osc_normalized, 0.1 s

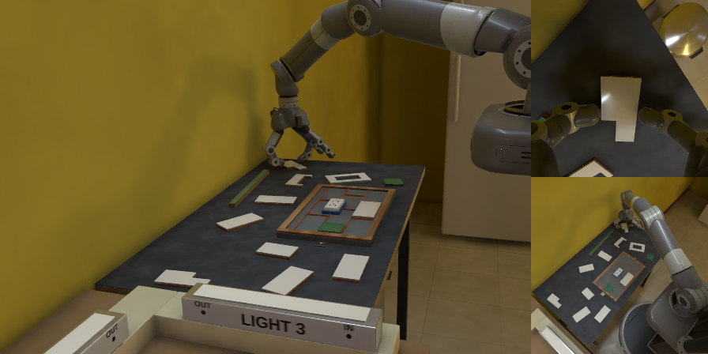R 726 -308 13, -1 -1 -100, -60 -80 1, 45, tips 0 -35 158, 30 124 157, 0 33 160, -30 124 157. Base. Camera 50 1175 462, 44 -85 -29, -89 -45 -5

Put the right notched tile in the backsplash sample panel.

[-0.001, 0.000, -0.005, 0.000, 0.000, 0.000, 0.40, 0.000, 0.000, 0.000, 0.000, 0.000, 0.000, 0.000, 0.000, 0.000, 0.000, 0.000, 0.000, 0.000, 0.000, 0.000]
